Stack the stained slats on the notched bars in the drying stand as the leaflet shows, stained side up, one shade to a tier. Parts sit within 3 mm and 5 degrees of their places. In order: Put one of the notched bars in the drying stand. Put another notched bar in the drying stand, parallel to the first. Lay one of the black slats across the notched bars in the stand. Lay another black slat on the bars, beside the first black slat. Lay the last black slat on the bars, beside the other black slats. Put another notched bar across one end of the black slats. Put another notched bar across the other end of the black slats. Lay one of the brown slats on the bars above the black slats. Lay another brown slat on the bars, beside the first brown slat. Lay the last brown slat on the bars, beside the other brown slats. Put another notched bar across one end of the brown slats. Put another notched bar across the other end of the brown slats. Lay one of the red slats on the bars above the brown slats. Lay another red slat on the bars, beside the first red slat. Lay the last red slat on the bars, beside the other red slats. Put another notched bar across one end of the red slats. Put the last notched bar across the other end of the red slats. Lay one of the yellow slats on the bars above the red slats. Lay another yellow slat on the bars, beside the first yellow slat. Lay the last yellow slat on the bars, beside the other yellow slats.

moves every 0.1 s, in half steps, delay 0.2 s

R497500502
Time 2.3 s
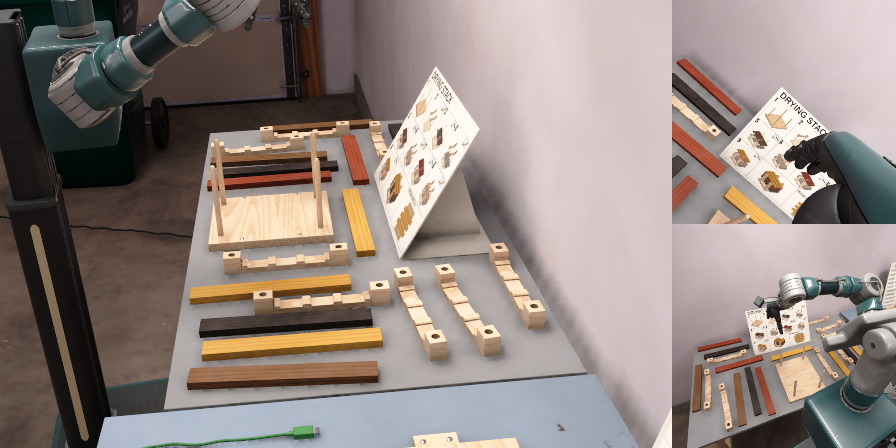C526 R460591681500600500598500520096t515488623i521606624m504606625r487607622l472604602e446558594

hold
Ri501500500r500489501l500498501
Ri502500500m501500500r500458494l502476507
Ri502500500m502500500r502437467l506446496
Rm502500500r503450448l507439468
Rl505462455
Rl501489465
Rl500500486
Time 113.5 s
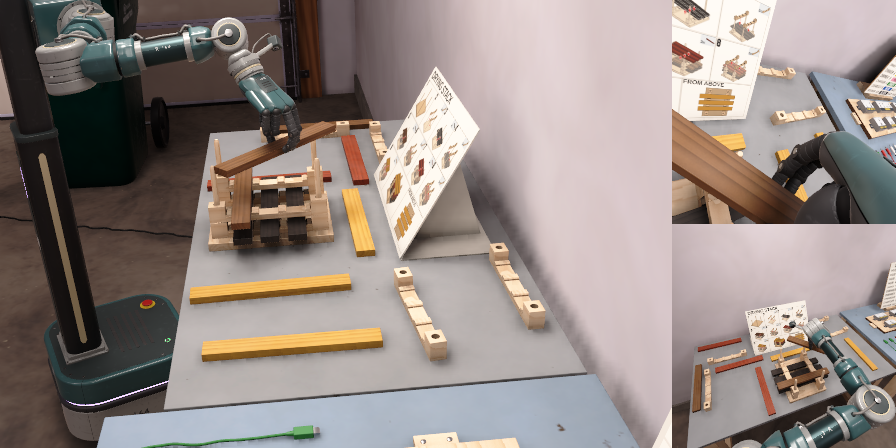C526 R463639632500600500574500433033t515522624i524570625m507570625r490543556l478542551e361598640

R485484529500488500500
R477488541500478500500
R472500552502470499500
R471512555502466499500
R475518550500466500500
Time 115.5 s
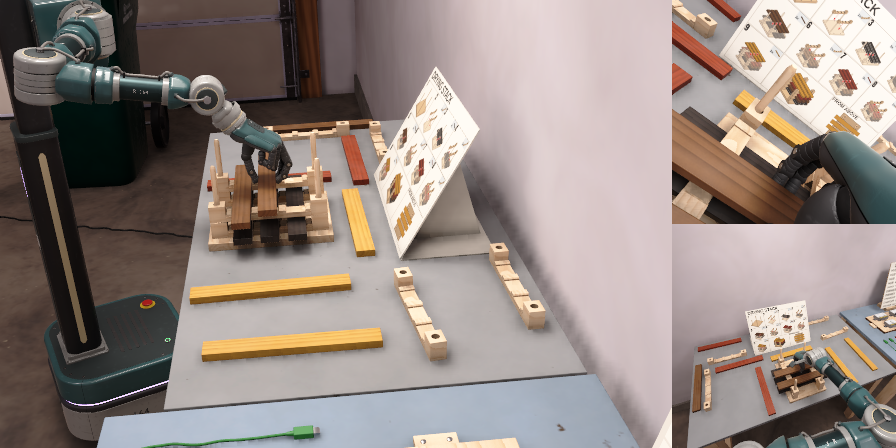C526 R453666652501600501600499508033t515522624i524570625m507570625r490543556l478542551e347602639

R499512503
R499520503
R499522503
R499520503
R499516503
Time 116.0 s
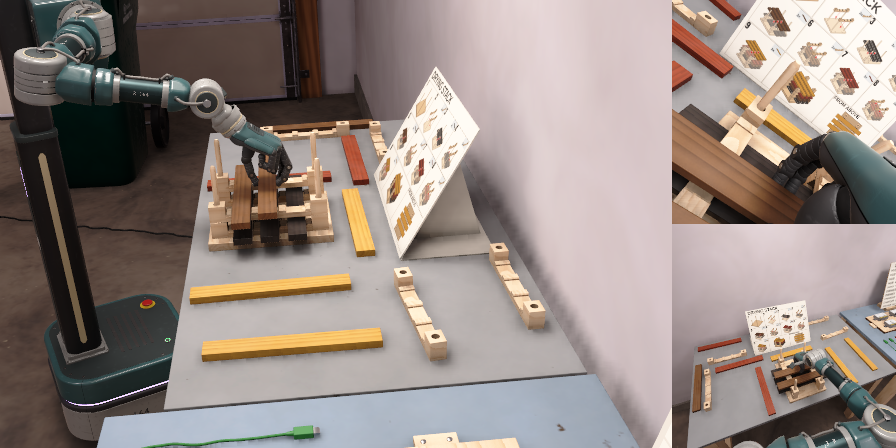C526 R453668652501600500600499508033t515522624i524570625m507570625r490543556l478542551e348602639

R499510503
R499506503
hold
hold
Rt502514497i499494498m499493498
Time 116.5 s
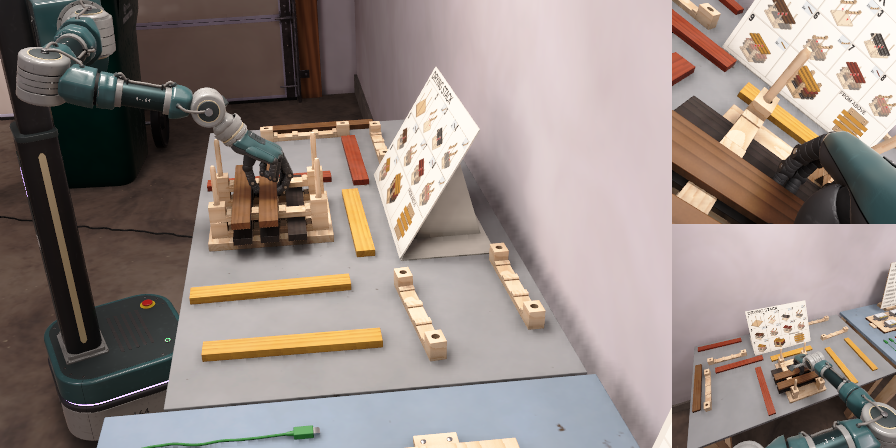C526 R453672652501600500600499508032t515522624i524570625m507570625r490543556l478542551e349602639

Rt500499500i500499500m500499500
R499498503i500501500m500501500
R498496501t500499500i500502500m500502500
R497496502t500499500i500502500m500502500
R498490504t500498500i500503500m500503500
R501472509t500497500i500503500
R502454518500498500500t500498500m500502500r500499502l500499501
R506448546500488500500t499500500r500500504l500499503
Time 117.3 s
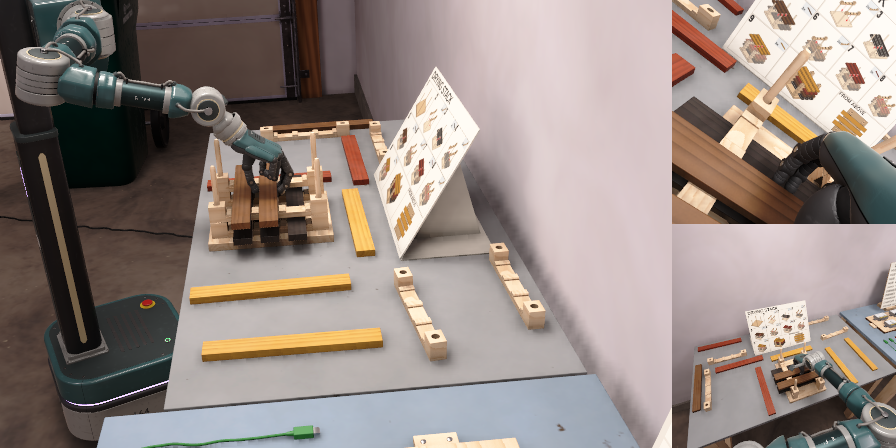C526 R453671652501600500600499508039t515519624i524573625m506573626r490543556l478542551e348602639

R513450575500478500500t500501500r500499505l500499503e519504500
R518464593500472500500r500497505l501499506e536508500
R518480601500470500500r500497504e547506503
R517492603500470500500r500498503l501499504e553502504
R516500604501468502500r500500502e558504505
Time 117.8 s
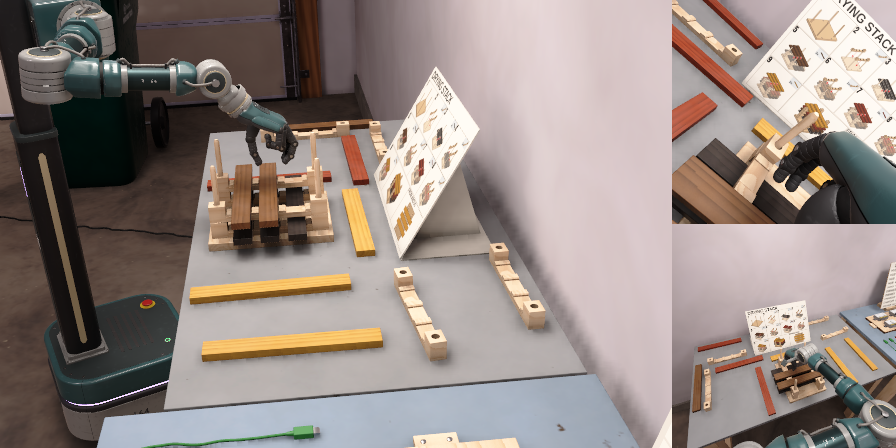C526 R455660666501600500598499522042t515518624i524575625m506575626r490541561l478540555e352602639

R516504604501466502500r500500502e563504509
R517506603500466500500l500500501e567504511
R517510603500466500500r500501501
R516512602502464499500
R515514600502464499500
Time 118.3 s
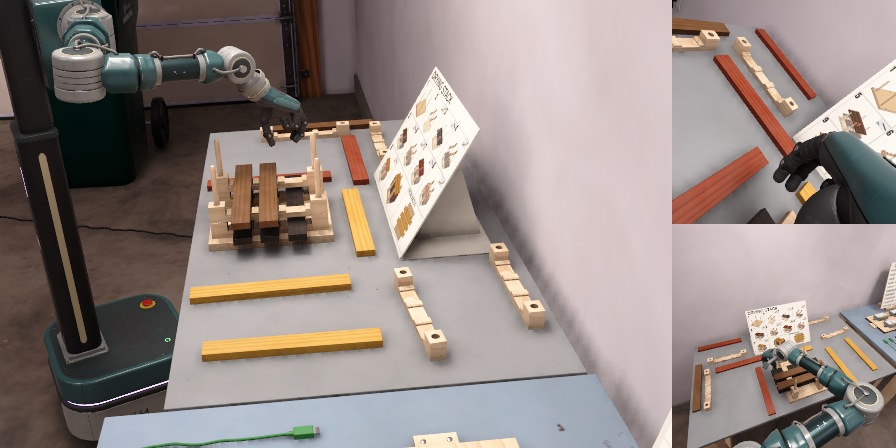C526 R460660694500600501586499550042t515518624i524575625m506575626r490540565l479539559e368602641

R515514600500464500500
R515514600500464500500
R514516598502464499500
R514516598502464499500
R514516598500464500500
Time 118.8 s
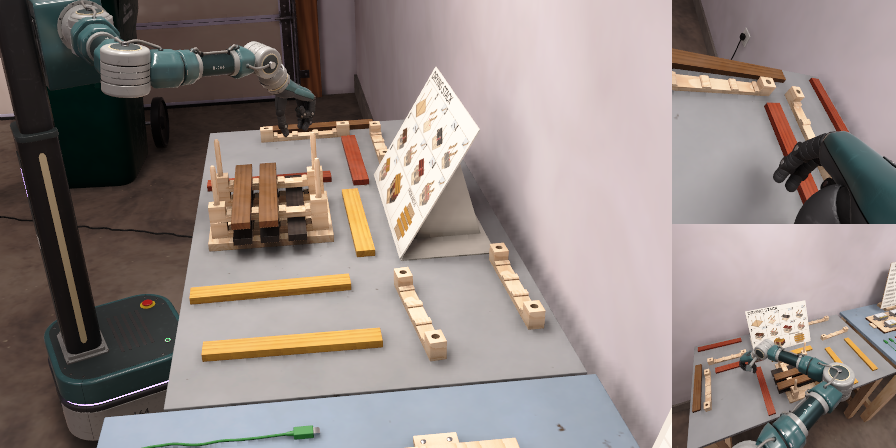C526 R465664721500600501564500577042t515518624i524575625m506575626r490540566l479539560e389603648

R514518598500464500500
R512518599502466499500e573506564
R514518601502466499500
R516516602501466497500
R515518600500468500500
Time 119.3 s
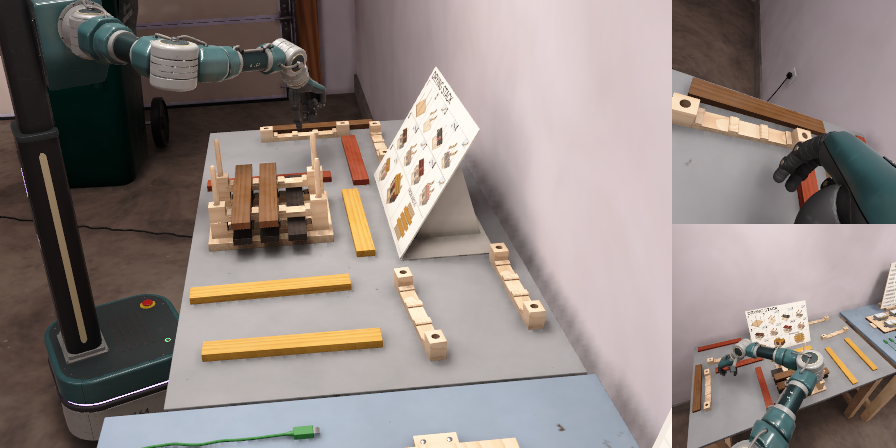C526 R469669748499600501535499594042t515518624i524575625m506575626r490540566l479539560e410606664

R515518600500468500500
R514518601501470497500
R512518599501472497500e546520599
R513516592500478500500e535518597
R512516581500484500500e524520587
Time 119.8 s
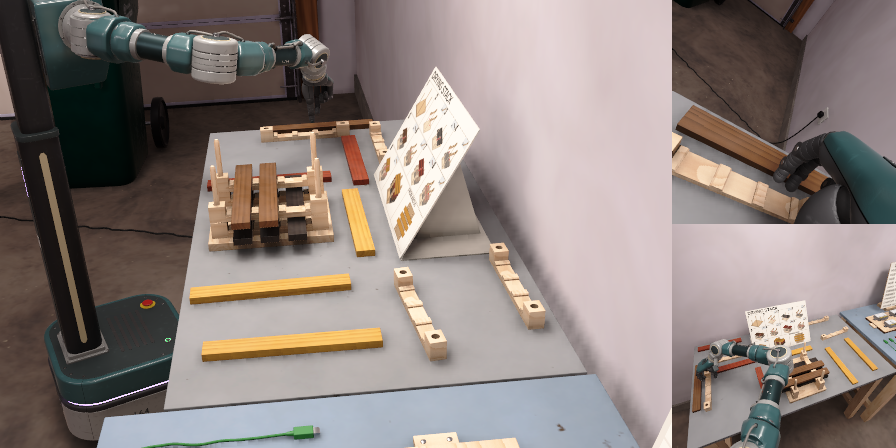C526 R474674776499600501505499600042t515518624i524575625m506575626r490540566l479539560e426611687

R506516556502490499500e512518559
R502516532e506514534
R500508512
R499502503499502498500
hold
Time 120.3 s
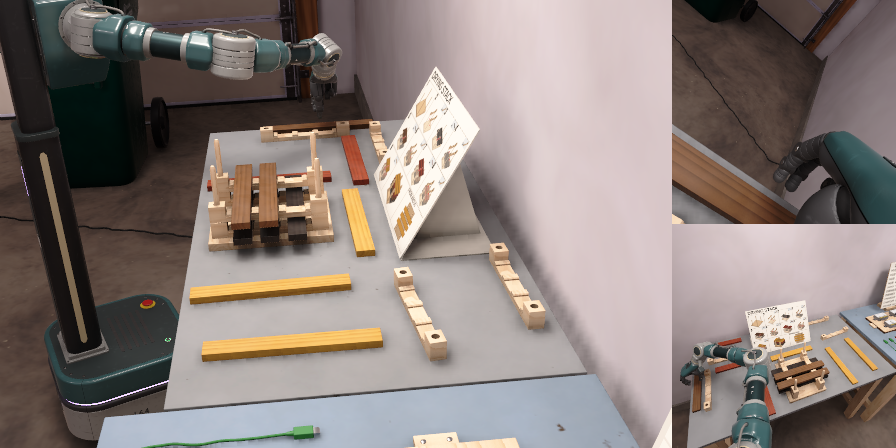C526 R477679794499600502491498600042t515518624i524575625m506575626r490541566l479539560e432615707

hold
hold
hold
R494498499
hold
hold
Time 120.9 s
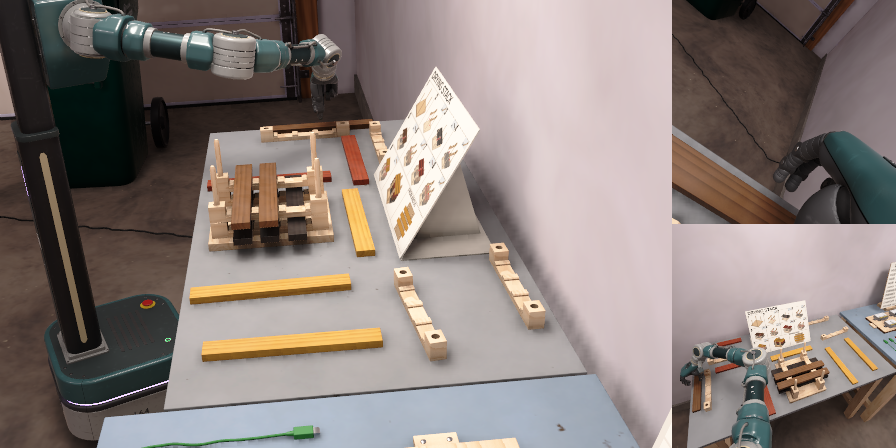C526 R477679794499600501492499600042t515518624i524575625m506575626r490541566l479539560e432615707

hold
R497512499t500497500i500503500m500503500
R496526498
R496532498500498500500t500498500
R498530501
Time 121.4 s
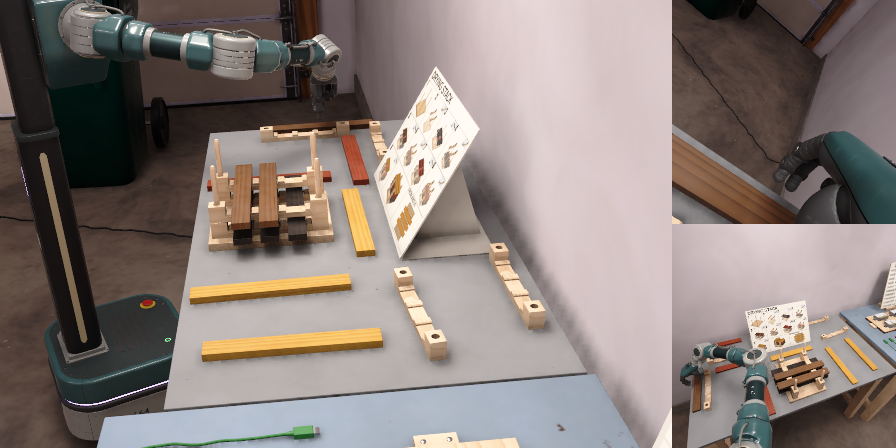C526 R477680794499600501492499600043t515518624i524576625m506575626r490541566l479539560e432615707

R497528502
R497522499
R497512499
hold
hold
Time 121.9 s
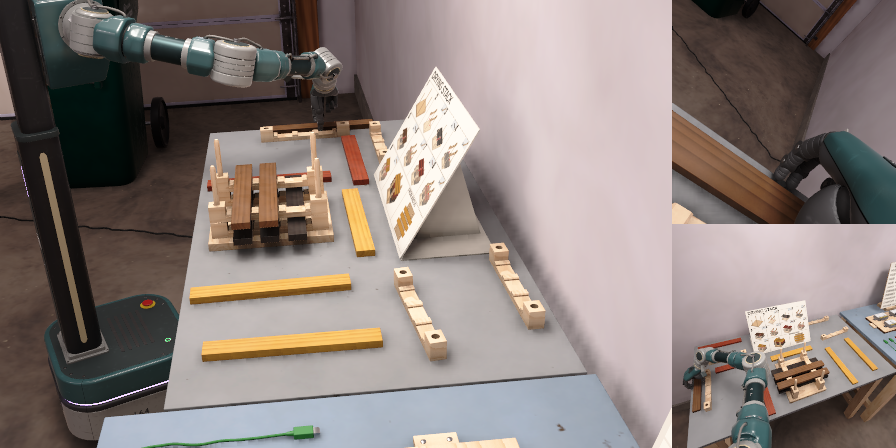C526 R477688794499600501491499600047t515516624i524578625m507578626r490541566l479539560e432620708

hold
Rt500505500i500494500m500494499
Ri500489500
Rt500505500i500495500m500494500
Rt500504500i500495500m500495500
Rt500499500i500499500m500495500
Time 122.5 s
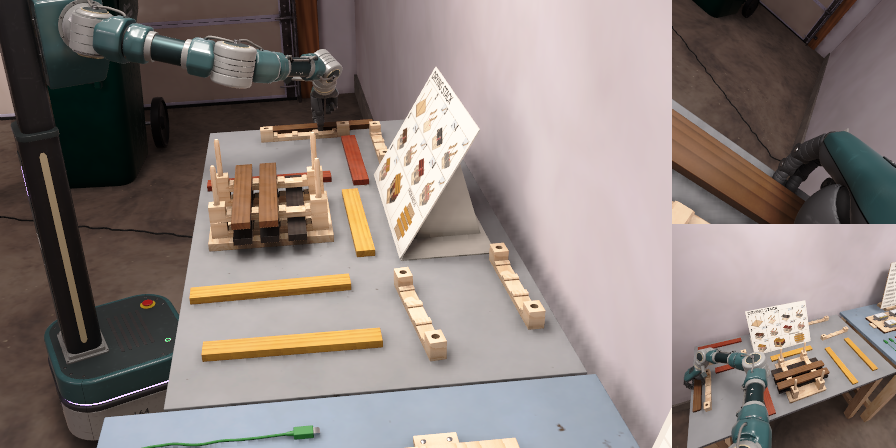C526 R477689794499600501491499600037t515520624i524571626m507572625r490541566l479539560e431620708

Rt501512498i499492498m500495498r500500499l500500499
Rt502526493i498486496m499490496r500500497l500500497
Rt504538487i498482495m499485494l501500497
R497486499t504536487i498482495r500500497
R496462501t504536487i497480494m499483494r500500497l501501498
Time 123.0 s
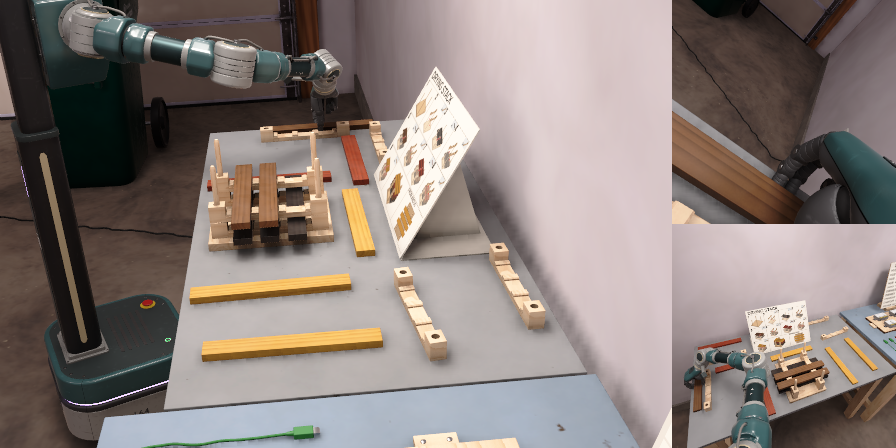C526 R477689794499600501491499600033t515521624i524569625m506569625r490540564l478539558e431620708

R493432497500504500500i497480494l501500498e502464482
R490408492500512500500t503533489i498481494m499484494r500500497l500500498e500448467
R488396486500518500500t503530491i498483495m500487495l500500498e497442459
R484396479500522500500t502526492i498485496m500488496r500501497l500500498e491446453
R479400471500524500500t502523494i498487497m500490497l500501498e487448447
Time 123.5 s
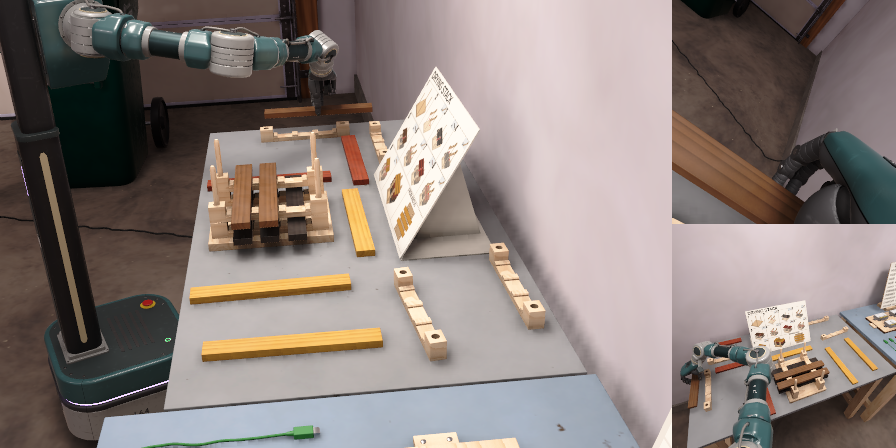C526 R476673793499600501497499600032t515522624i524569625m506569625r490540560l479540554e432613704

R471404459500526500500t502521495i499488497m500491497l500501498e477452436
R461418447500526500500t501520495m500491497r499501498e468460430
R456430436500526500500t501519495i499489497m500492497l500501499
R448450424499526503500t502520495r499501499
R444462417499528503500t502523494i499487497m500490496r500501499
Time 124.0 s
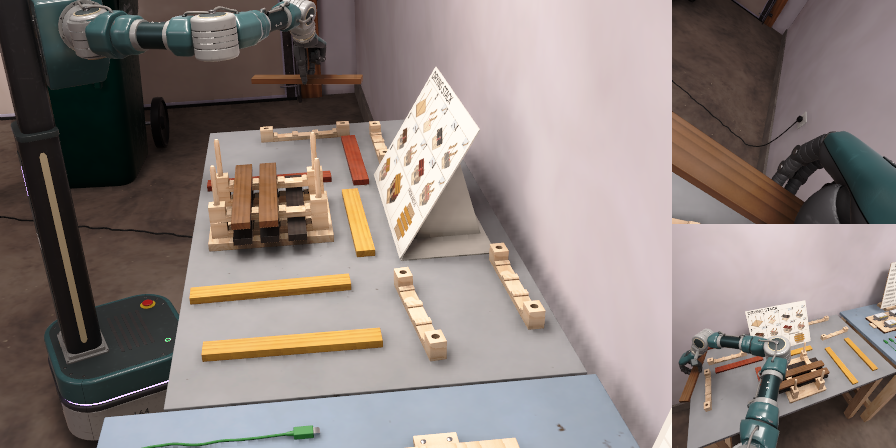C526 R469649781501600502521498598033t515521624i524569626m506569625r490542557l479541552e426598687

R441480414500528500500t503526492i498486496m499488495
R443494413500528500500t503528492i498485496
R445502409499530503500t503527492r500501500e420514421
R449504407498530501500t503528492m500488496
R453506406498530501500
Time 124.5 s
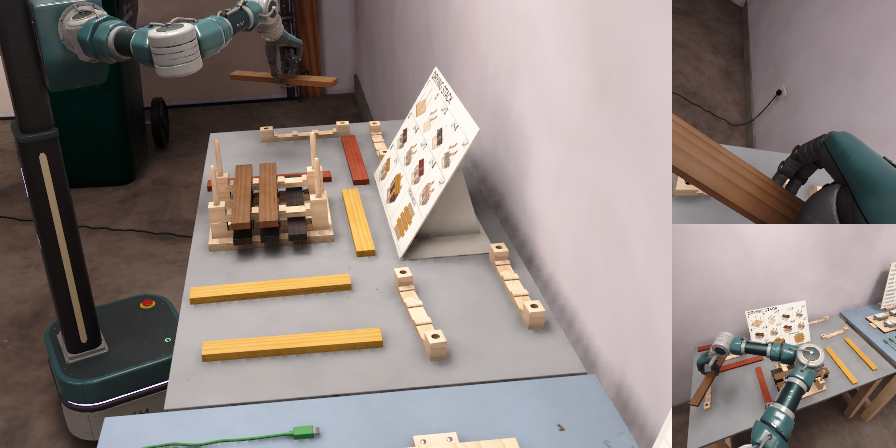C526 R455643758501600502546498589032t515522624i524569626m506569625r490543556l478542551e409599663

R459510405498530501500
R469508401500530500500
R476508398500528500500t503526492i498486496m499489496
R485508397498528501500e403530468
R496508395498530501500t503525493e412532479
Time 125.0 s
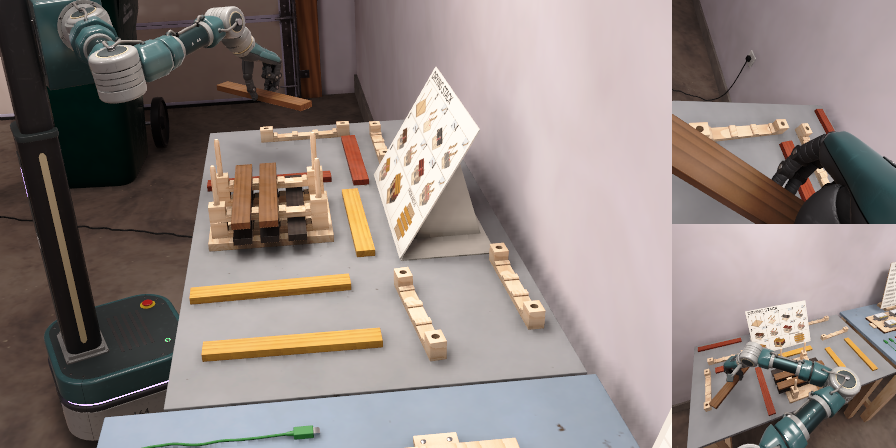C526 R445645731501600502569498572032t515522624i524569626m506569625r490543556l478542551e383605646

R506508396498530501500
R513508396498530501500
R520506399500528500500
R528506400500528500500e462508496
R535508403498528501500e480510499
